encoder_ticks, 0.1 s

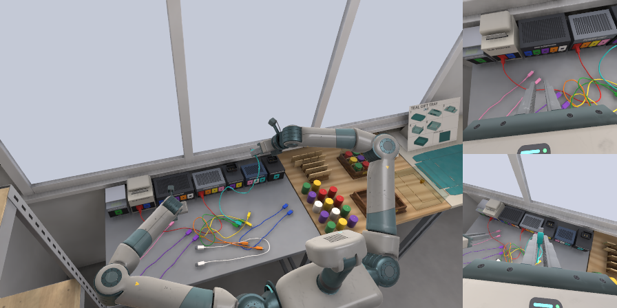R joints 127 25 -99 99 -85 65 -113, 671 -7 414, 55 29 -78, 25 -95 -17, 15. L joints 111 67 -111 115 -107 65 -127, 639 400 150, 48 0 -88, -1 -100 0, 22. Torso joints 636. Base. Camera -186 419 1348, 67 -24 -71, -31 -95 3
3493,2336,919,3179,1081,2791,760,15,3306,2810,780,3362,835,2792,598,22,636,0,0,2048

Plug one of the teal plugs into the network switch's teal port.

3454,2337,877,3180,1082,2813,779,0,3306,2810,780,3362,835,2792,598,22,636,0,0,2048
